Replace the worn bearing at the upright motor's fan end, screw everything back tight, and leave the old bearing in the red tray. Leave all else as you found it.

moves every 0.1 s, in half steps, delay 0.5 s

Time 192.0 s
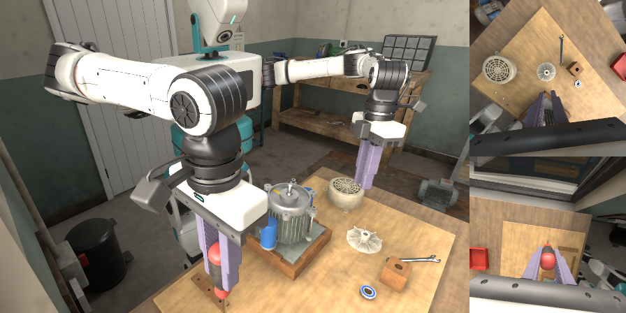C529 R495587319500600500429500571029e436522365 L577599393496599489495489401018e599539473

L429500528490602486500e498500496
L429500528490602486500e496498492
L430502527490598486500e495500489
L440506524490590486500
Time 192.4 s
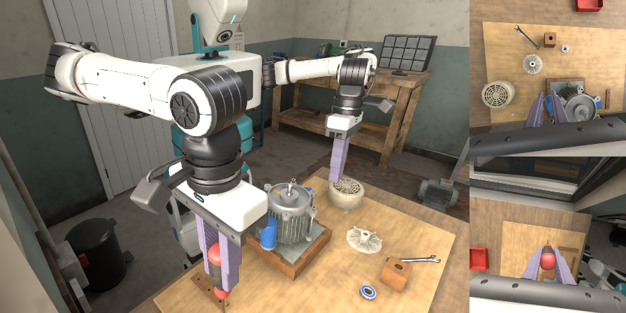C529 R495587319500600500429500571029e436522365 L561599399495599485425487435018e600540475

L464516514494566488500
L487524505497540493500
L497528500498518499500
L500524500500504500482
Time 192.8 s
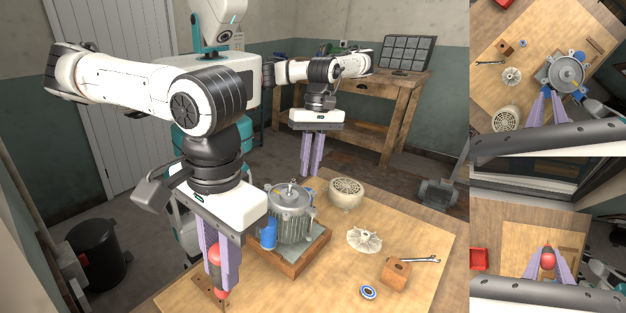C529 R495587319500600500429500571029e436522365 L545599406494598482400495507018e600540474

L500514500
hold
hold
hold
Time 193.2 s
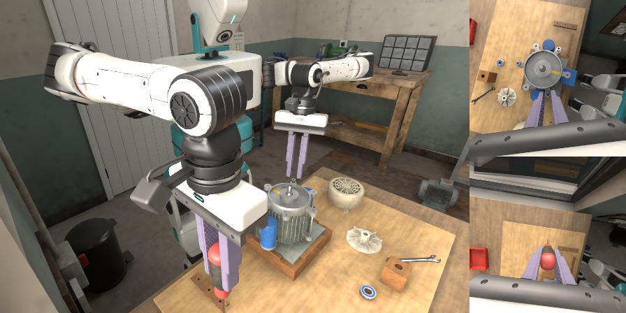C529 R495587319500600500429500571029e436522365 L540604407493598480409502542018e600543472

hold
hold
hold
L502500501503456510500
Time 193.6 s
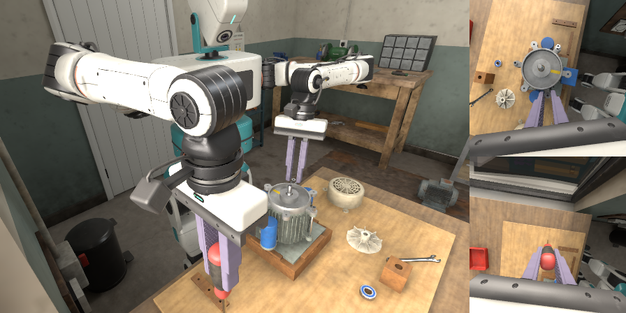C529 R495587319500600500429500571029e436522365 L540606407493598481409502541010e600544472

L502500501506410519500e499494502
L500500500508396520500
L500500500508394520500
L501500498507394522500e500494503
L501500498506394523500
L501500498507392522500
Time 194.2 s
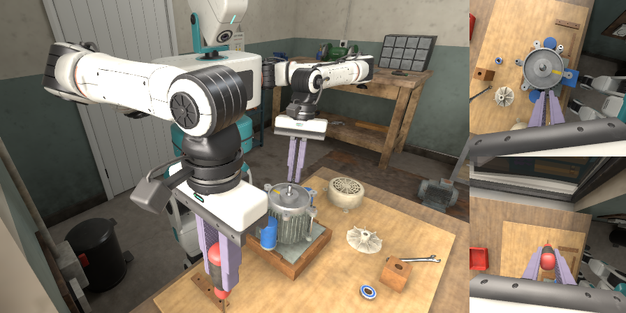C529 R495587319500600500429500571029e436522365 L540606407493598481402496519009e600543473

L503500500507392522500
L502500501507394522500e503494507
L502500501507394522500
L502500501508394523500
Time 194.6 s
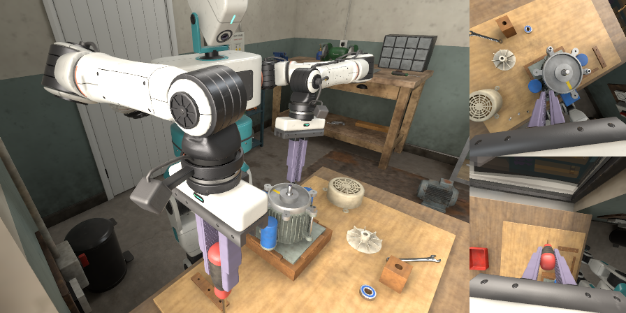C529 R495587319500600500429500571029e436522365 L540606407493598481420483442009e599542472

L502502501508394523500e499494502
L502502501508394520500
L502502501508394520509
L502502501509394521500
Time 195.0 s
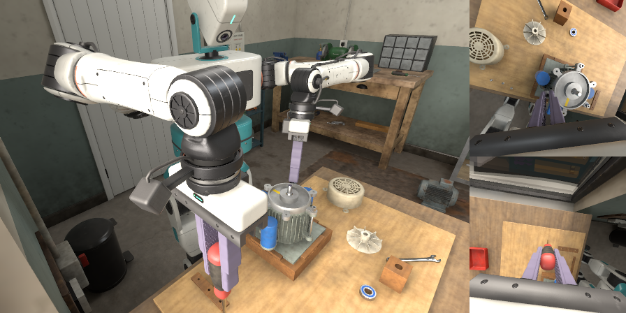C529 R495587319500600500429500571029e436522365 L540605407493598480491480402009e599541473

L502502501509394521500e498492499
L502502501509392521500
L502502501507392522500
L502502501507394522500e499494502
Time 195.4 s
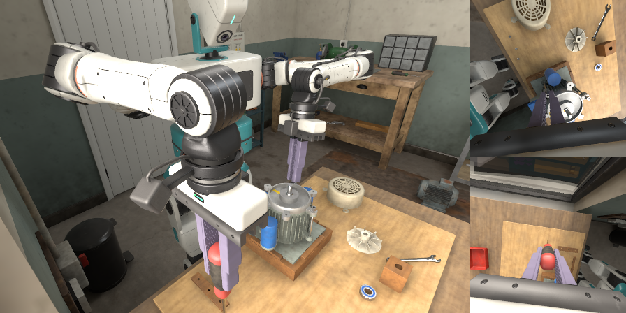C529 R495587319500600500429500571029e436522365 L540605407493598480567490427009e599540473

L502500501509394521500
L500500500509394521500
L500500500507394522500e499494502
L500500500507394522500
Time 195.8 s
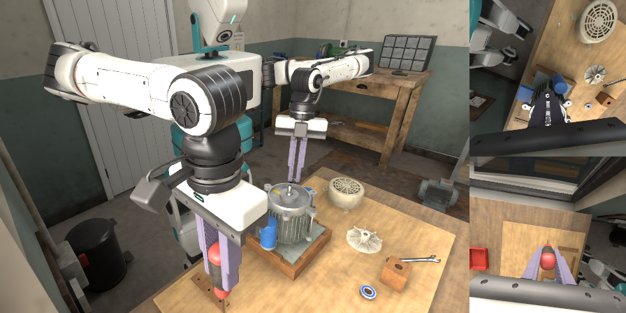C529 R495587319500600500429500571029e436522365 L540605407493598480600507500010e599540473

L500500500507394522500
L500502500508394520500e500490503
L500502500508402520500
L500502500505440513500
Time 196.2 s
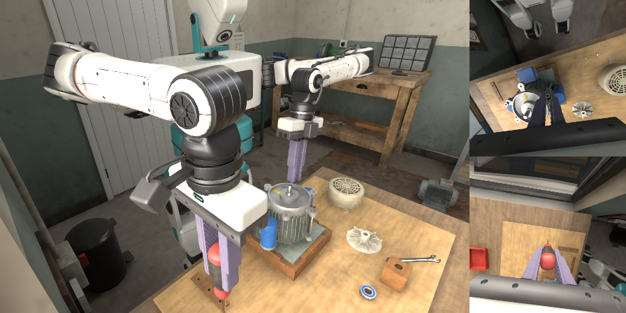C529 R495587319500600500429500571029e436522365 L540605407493598481567519572010e599538473

L500502500501478506500
hold
hold
L500502500500502500510
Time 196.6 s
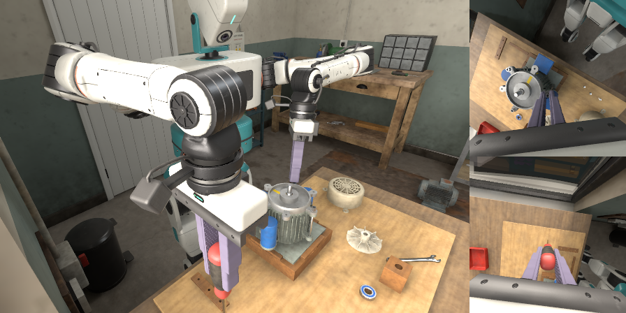C529 R495587319500600500429500571029e436522365 L540605407493598480491519598010e599536473

L500502500500502500508
hold
hold
L500500500500508497500
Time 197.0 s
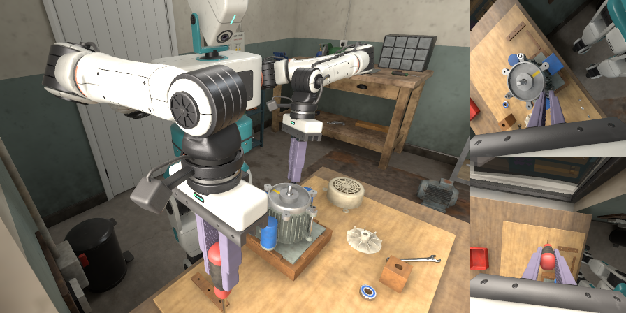C529 R495587319500600500429500571029e436522365 L540605407493598480472517595010e599537474

L500498500497546490500
L500498500493584483500e500500500
L500500500492602480500
L500500500493606478500
L500500500493606478500
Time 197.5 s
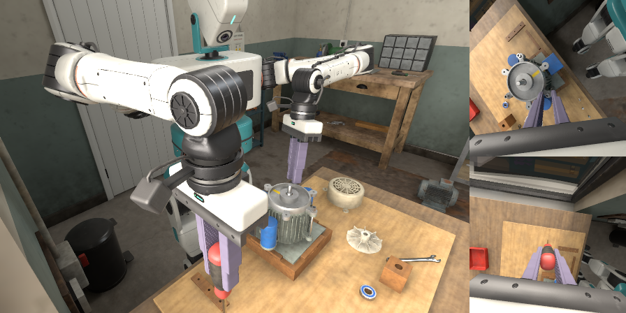C529 R495587319500600500429500571029e436522365 L541606407492598480473517595018e599537473

L500500500492606480500e500502500
L500500500492606480500
L500500500492606477500
L500500500492606477500
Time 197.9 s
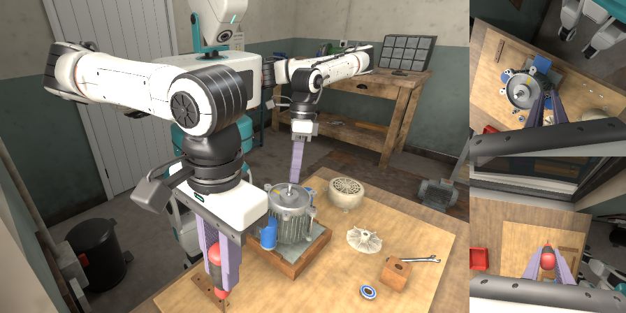C529 R495587319500600500429500571029e436521365 L541606407493598481537521591018e599538473

L500500500492606480500e500504500
L500500500492604480500
L500500500492604477500
L500500500492606477500e498502496
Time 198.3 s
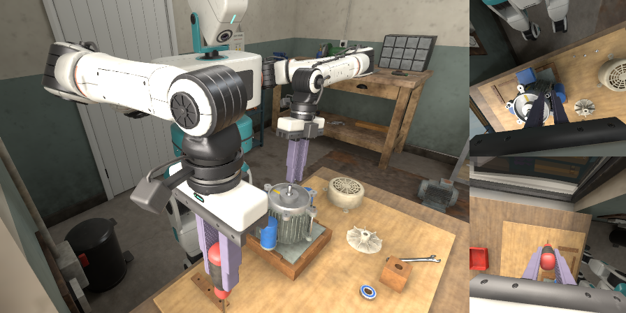C529 R495587319500600500429500571029e436521365 L541606407492598481593514533018e599539473

L500500500493606478500
L500500500492606480500
L500500500492606480500e500504500
L502500501493606478500
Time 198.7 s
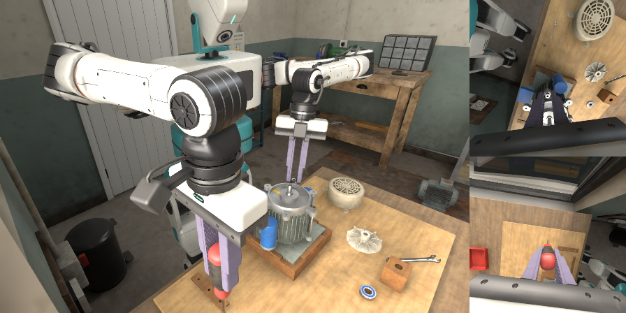C529 R495587319500600500429500571029e436522365 L541606407493598480589498455018e599541473

L500500500492606477500
L500500500491606479500e498502499
L500500500492606480500
L500500500492604480500
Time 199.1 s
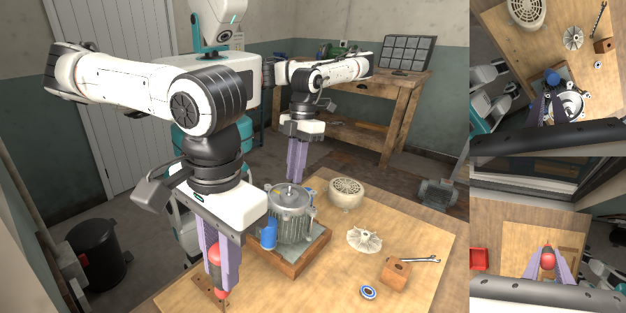C529 R495587319500600500429500571029e436522365 L540606407492598480527483405018e600542473

L500500500493604478500e502498501
L500500500492606477500
L500500500492606480500
L500500500492606480500
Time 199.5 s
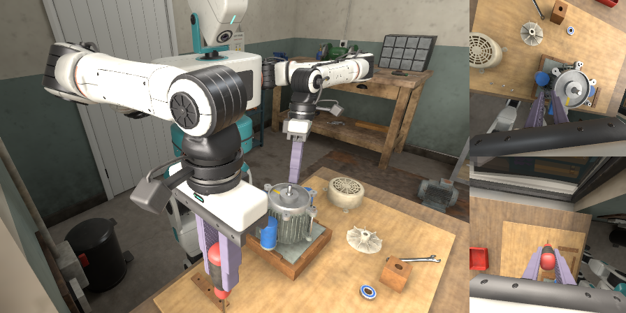C529 R495587319500600500429500571029e436522365 L541606407493598480447480418018e600542473

L500500500492598480491
L500500500496562488500e500496500
hold
L501498498498502499500
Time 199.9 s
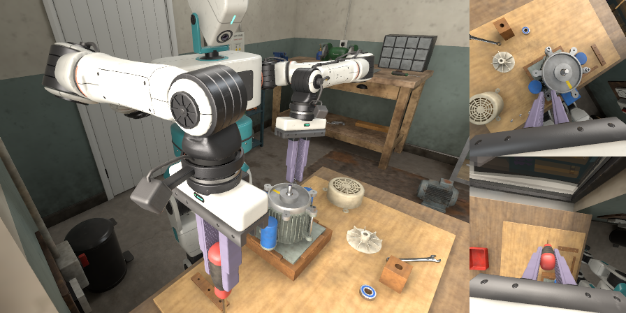C529 R495587319500600500429500571029e436522365 L540606407493598480402490483018e600543473

L500500500500492500500
L500500500503454510500
L500500500506414516500
L500500500508398520500
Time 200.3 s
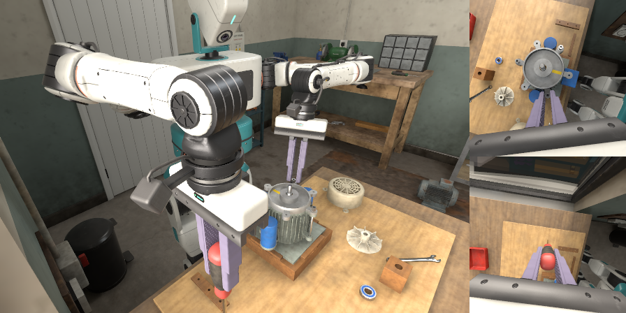C529 R495587319500600500429500571029e436522365 L540606407493598481408501540010e600543472

L501500498507394522500e500494503
L501500498507394522500
L502500501507394522500
L502500501507394522500e499494502
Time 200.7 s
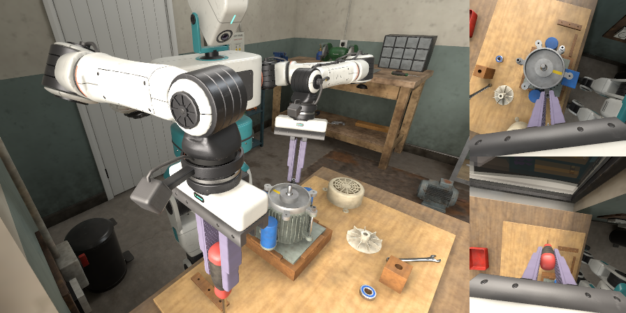C529 R495587319500600500429500571029e436522365 L540606407493598481402496517010e600543472

L500500500508394520500
L500500500509394521500
L500500500508394523500e499494502
L500500500507394522500
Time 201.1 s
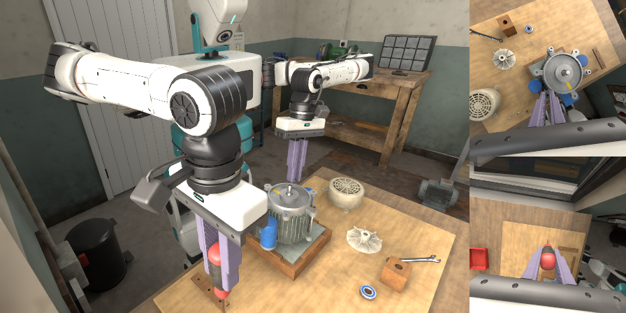C529 R495587319500600500429500571029e436522365 L540606407493598480421482441010e600543473

L502502501508394520500
L502502501508394520500
L500502500508394520500e500492500
L500502500508394523500
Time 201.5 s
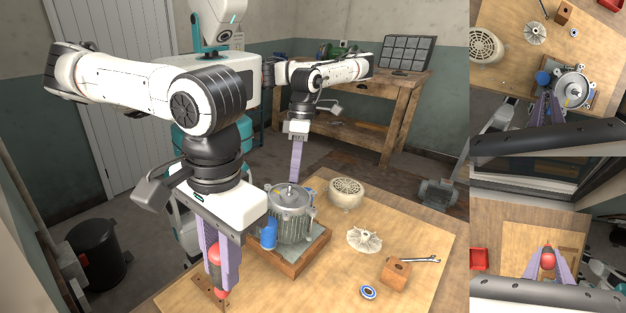C529 R495587319500600500429500571029e436522365 L540605407493598481492480402010e599541473

L500500500508394523500
L500500500509394521500e500490503
L500500500508394520500
L500500500508394520500
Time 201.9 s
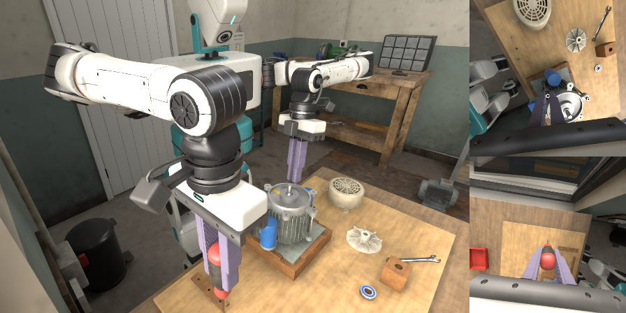C529 R495587319500600500429500571029e436522365 L540605407493598480568490428010e599540473

L500500500507394522500
L500500500507394522500e500494503
L502500501507394522500
L502500501508394523500
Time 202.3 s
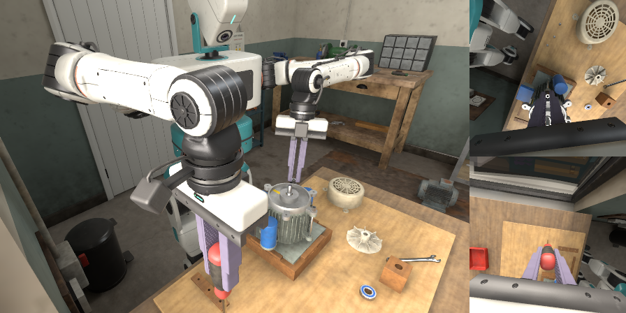C529 R495587319500600500429500571029e436522365 L540606407493598481600507500010e599539473

L502500501508394523500e497492500
L500502500507394522500
L500502500506402519500
L502502501505440513500
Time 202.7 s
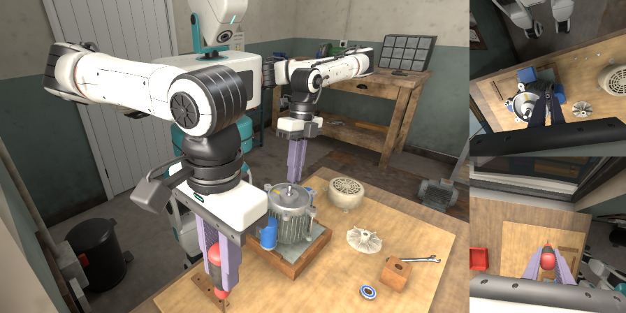C529 R495587319500600500429500571029e436522365 L540605407493598480566519572010e599538473

L502502501502480504500
hold
hold
L502502501500500500508
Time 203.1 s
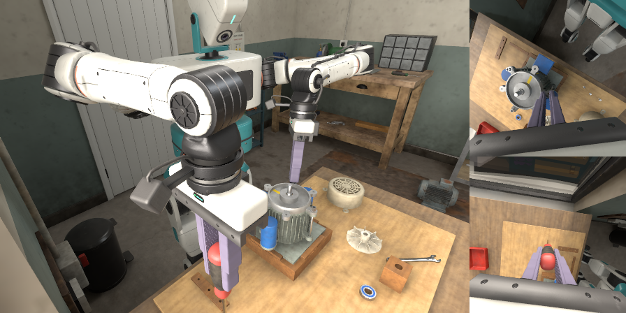C529 R495587319500600500429500571029e436522365 L540605407493598480490519598010e599537473

hold
hold
hold
L498500499500508497500
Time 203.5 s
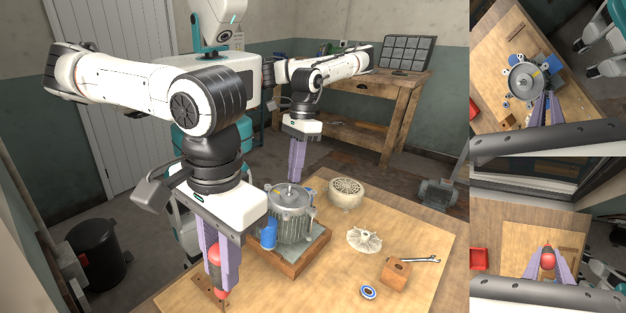C529 R495587319500600500429500571029e436522365 L540605407493598480472517595010e599537473

L498498499497546490500e498496499
L500498500494586484500
L501500498492602480500
L501500498493606478500e501504498
L500500500493606478500
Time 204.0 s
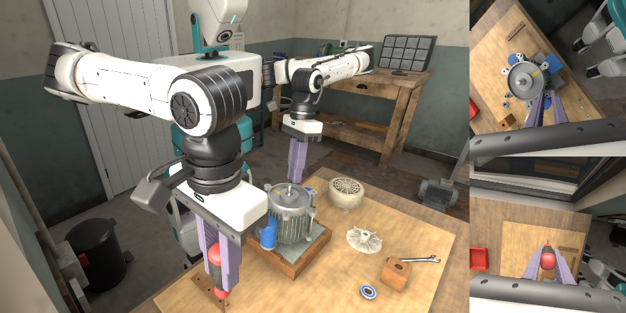C529 R495587319500600500429500571029e436522365 L541606407493598480473517595018e599537473

L499500502492606480500
L499500502492606480500e502504501
L500500500492606477500
L500500500492606477500
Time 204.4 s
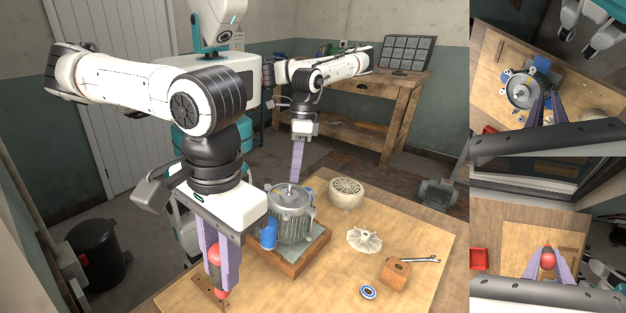C529 R495587319500600500429500571029e436522365 L541606407493598480537521591018e599538473

L500500500493606478500
L501500498492606480500e500502500
L500500500492606480500
L500500500491604479500
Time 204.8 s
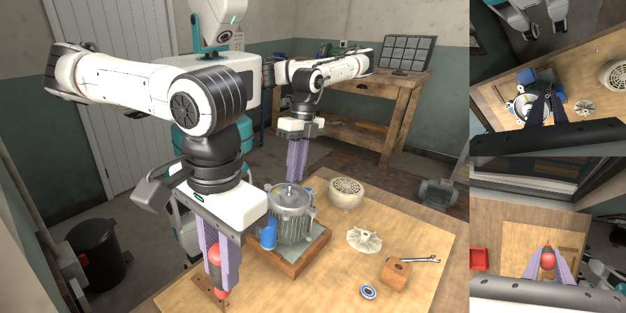C529 R495587319500600500429500571029e436522365 L541606407493598481593514534018e599539473

L500500500492606477500
L500500500493606478500e500502497
L500500500493606478500
L500500500492606480500
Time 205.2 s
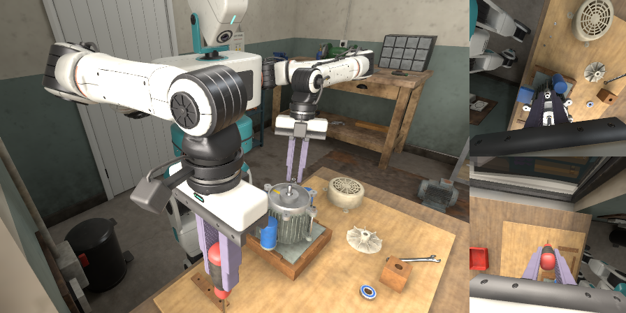C529 R495587319500600500429500571029e436522365 L541606407492598481589498454018e599540473

L500500500492606480500e498500499
L500500500491604479500
L500500500491606479500
L500500500493606478500
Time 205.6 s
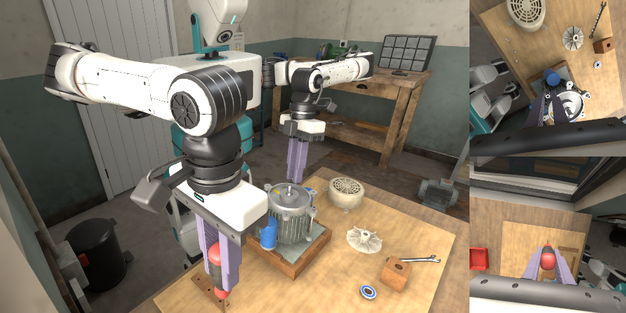C529 R495587319500600500429500571029e436522365 L541606407493598481527483405018e599542473

L500500500493606478500e498500496
L500500500492606480500
L500500500492606480500
L500500500491606479500e498500499
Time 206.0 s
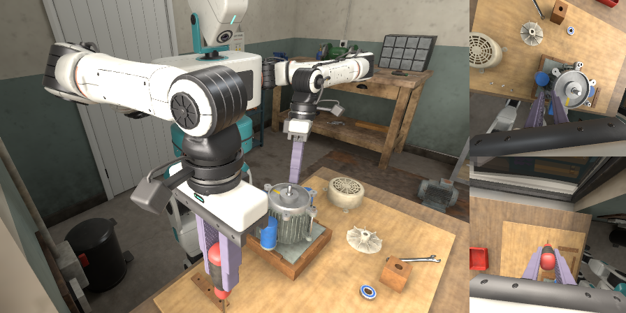C529 R495587319500600500429500571029e436522365 L541606407493598480447479417018e600543473

L500500500492598480491
L502500501496560488500
L500500500498520496500
L500500500
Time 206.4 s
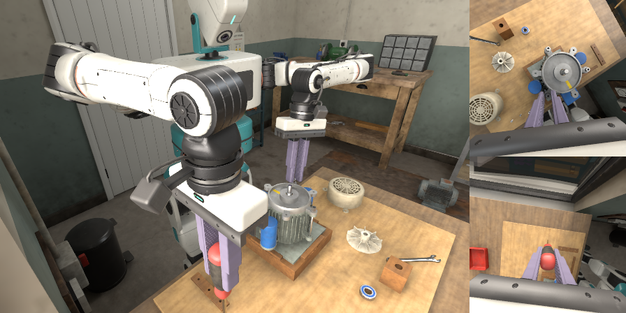C529 R495587319500600500429500571029e436522365 L541606407492598481402489484018e600544472

hold
hold
L500500500502492501500
L501500498503454510500
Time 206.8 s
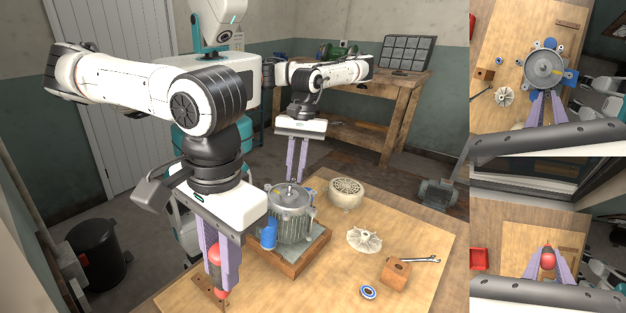C529 R495587319500600500429500571029e436522365 L541606407493598481408501540016e600544472

L501500498506416516500
L501500498508398520500e498492499
L501500498507394522500
L501500498507394522500
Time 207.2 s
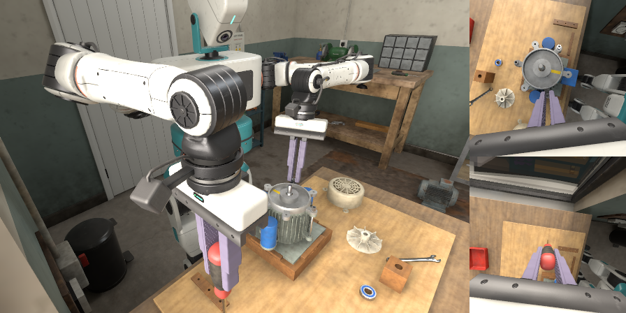C529 R495587319500600500429500571029e436522365 L540606407493598480408501539010e600544472

L501500498507394522500e499494502
L503500500508394520500
L503500500508394520500
L502500501508394520500
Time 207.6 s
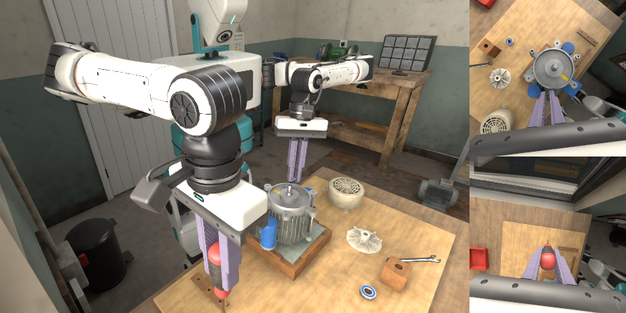C529 R495587319500600500429500571029e436521365 L540606407493598481403488477010e600543472

L500500500507394522500e499490502
L500502500507394522500
L500502500508394520500
L500502500509394521500
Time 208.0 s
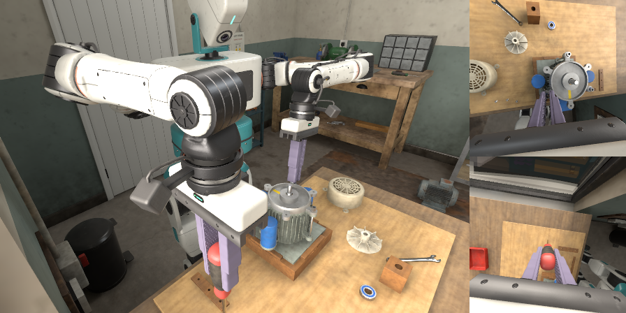C529 R495587319500600500429500571029e436522365 L540605407493598481453480414010e599542473

L500502500508394523500e499494502
L500502500507394522500
L500500500508394520500
L500500500509394521500
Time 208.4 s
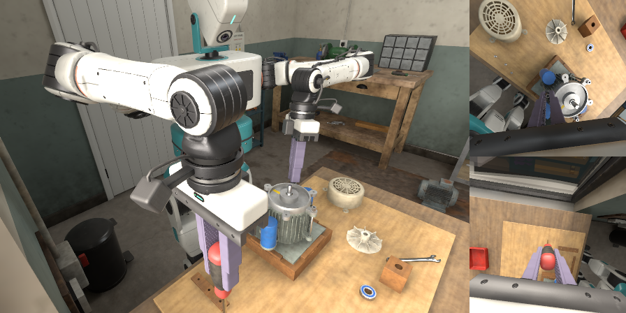C529 R495587319500600500429500571029e436522365 L540605407493598480533483407010e599541473

L500500500507394522500e499492502
L500500500507394522500
L500500500508394523500
L500500500508394523500e499492502
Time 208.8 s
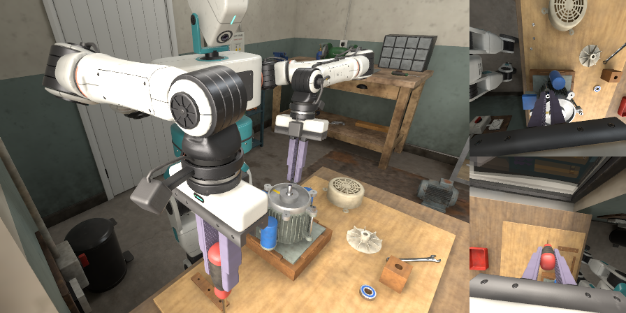C529 R495587319500600500429500571029e436522365 L540606407493598480592499460010e599540473

L502500501508394520500
L502500501508394520500
L502500501507394522500
L500502500507394522500e500492503
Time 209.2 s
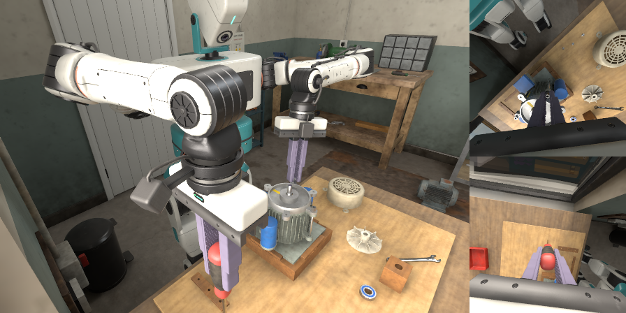C529 R495587319500600500429500571029e436522366 L540606407493598480591515539010e599539473

L500502500508402520500
L500502500505440513500
L502502501501480506500
hold
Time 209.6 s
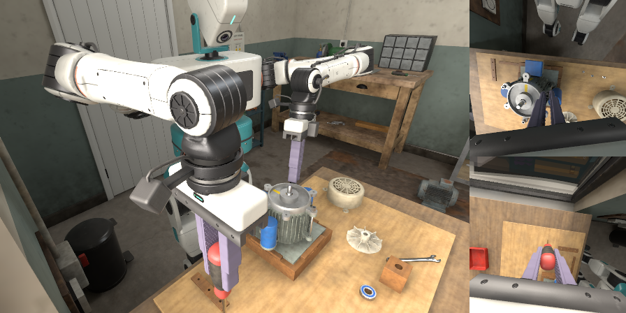C529 R495587318500600500429500571029e436522365 L540605407493598481531521593010e599538473

hold
L500502500501500498508
hold
hold
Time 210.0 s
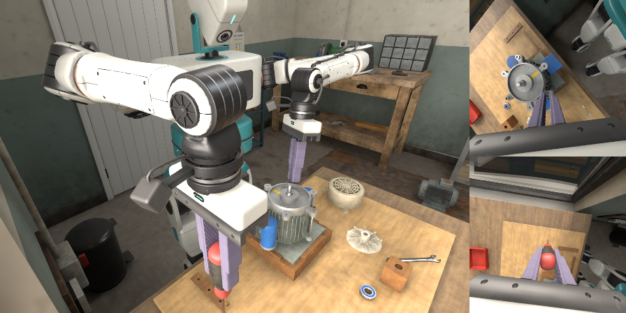C529 R495587319500600500429500571029e436522365 L540605407493598481473517595010e599537474

hold
hold
hold
L500498500496524495500
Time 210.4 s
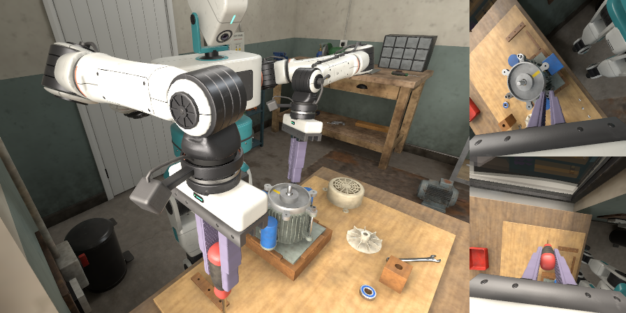C529 R495587319500600500429500571029e436522365 L540605407493598481472517595010e599537473

L500500500495568487500
L500500500494596481500e502502501
L501500498492604480500
L500498500492606480500
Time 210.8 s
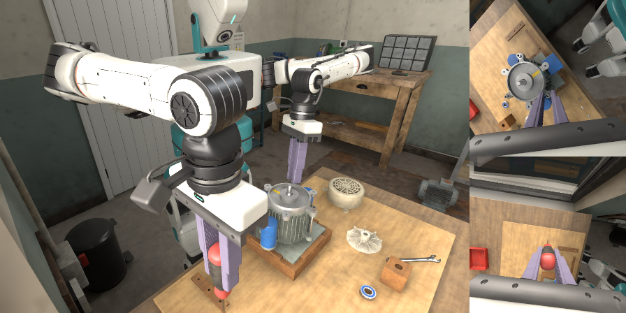C529 R495587319500600500429500571029e436522365 L540606407493598481472516595018e599537473

L500500500493606478500
L500500500492606477500e500504497
L500500500491606479500
L500500500492606480500e498500499
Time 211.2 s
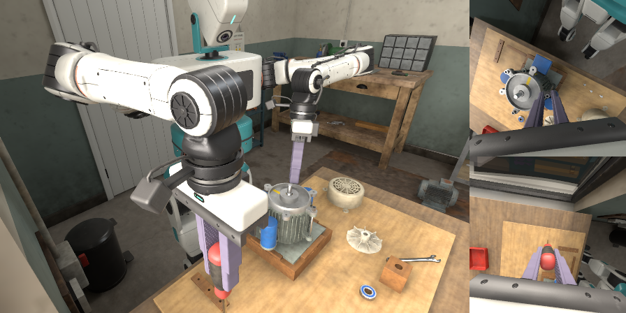C529 R495587319500600500429500571029e436522365 L541606407493598480537521591018e599538473

L502500501493606478500
L500500500492606477500
L500500500492606477500
L500500500493606478500e500502497
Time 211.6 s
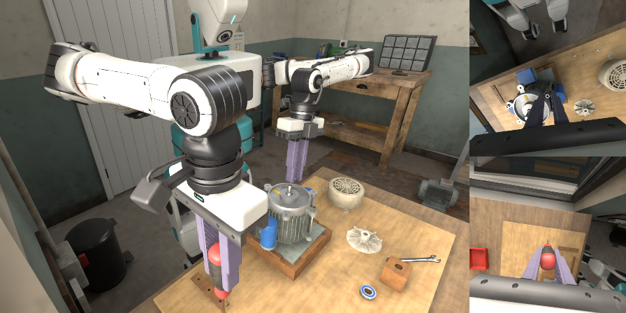C529 R495587319500600500429500571029e436522365 L540605407493598480593514533018e599540473

L500500500493606478500
L500500500492606480500
L500500500492606480500e500504500
L500500500492604480500
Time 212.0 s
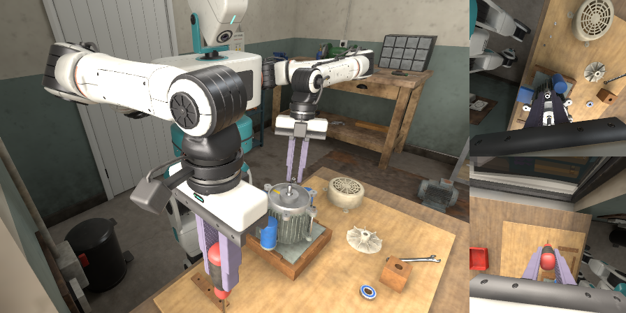C529 R495587319500600500429500571029e436522365 L541606407493598480589497454018e599541473

L500500500492604477500
L500500500492606477500e502500501
L500500500492606480500
L500500500492606480500
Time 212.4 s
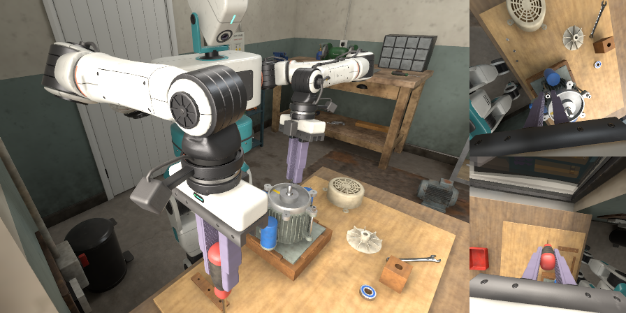C529 R495587319500600500429500571029e436522365 L541606407493598481527483405018e600541473

L500500500493606478500
L500500500493606478500e502498501
L500500500492606480500
L500500500491606479500
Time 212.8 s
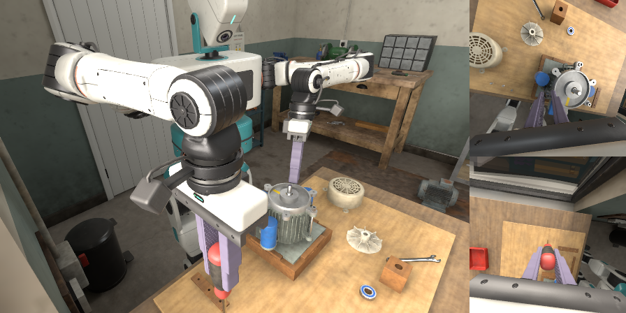C529 R495587319500600500429500571029e436522365 L541606407493598480447480417018e600542473

L500500500491606479500
L500500500494580484491e498496499
L500500500499538492500
hold
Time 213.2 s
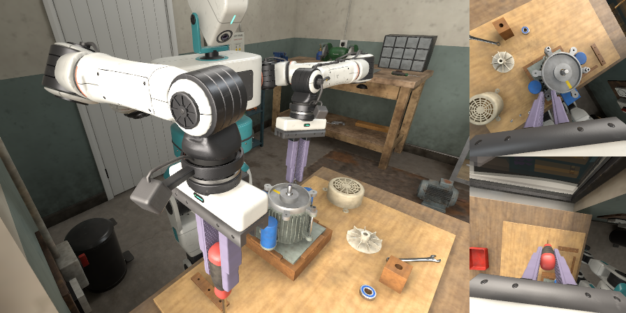C529 R495587319500600500429500571029e436522365 L541606407493598481402489483018e600543472

hold
hold
hold
L502500501501476506500
